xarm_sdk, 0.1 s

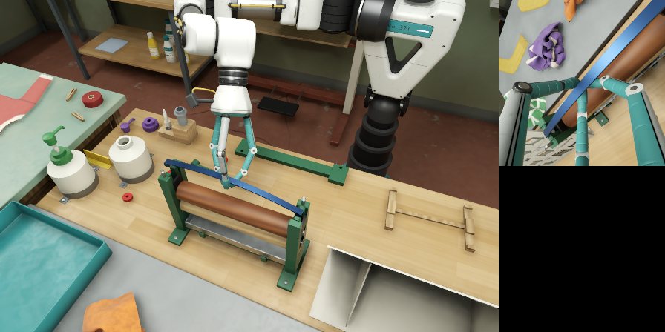R 634 -237 262, 56 18 -81, -79 -16 -59, 3, tips 0 -10 200, 6 4 200, -5 4 200. Base. Camera 1010 39 830, -57 -34 -75, -46 89 -5
arm.set_servo_cartesian([633.9, -237.5, 262.4, -144.0, 3.1, -76.7])
arm.set_gripper_position(16)
arm.move_thumb(0.0, -10.0, 199.8)
arm.move_index(6.4, 3.7, 199.8)
arm.move_middle(-5.3, 4.0, 200.0)
base.move(0.0, 0.0, 0.0)

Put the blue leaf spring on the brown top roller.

arm.set_servo_cartesian([634.7, -237.5, 261.8, -141.6, 3.0, -75.6])
arm.set_gripper_position(4)
arm.move_thumb(0.0, -8.8, 199.5)
arm.move_index(5.9, 2.7, 199.5)
arm.move_middle(-4.0, 2.8, 199.0)
base.move(-0.1, 0.1, 0.0)
